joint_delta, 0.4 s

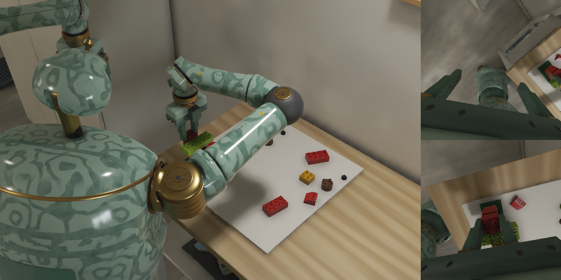R joints 123 40 -97 118 -112 106 -13, 475 -146 876, 0 0 -100, 83 -56 0, 30. L joints 149 34 -100 105 164 -116 108, 467 134 1036, 0 0 -100, 0 -100 0, 110. Torso joints 155. Base. Camera -535 -511 1822, 71 21 -67, 25 -97 -4

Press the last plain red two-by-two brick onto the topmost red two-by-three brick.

R495500498503496496505470 B500500500
